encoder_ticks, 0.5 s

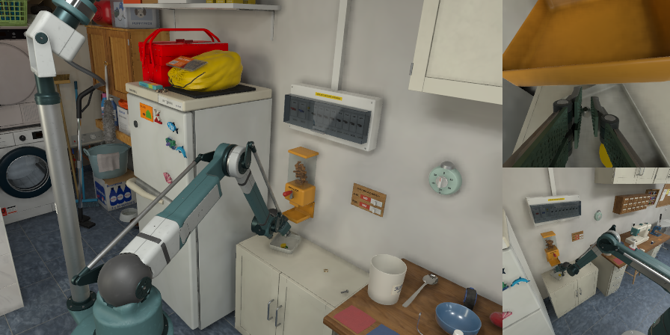R joints -21 74 144 0 44 21, 1163 433 684, 67 26 -69, 9 -96 -27, 15. Torso joints 226. Camera -298 -848 1845, 63 69 -37, 75 -67 3
1811,2893,3684,2051,2546,2292,15,226

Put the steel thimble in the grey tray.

1809,2925,3678,2051,2540,2294,30,226
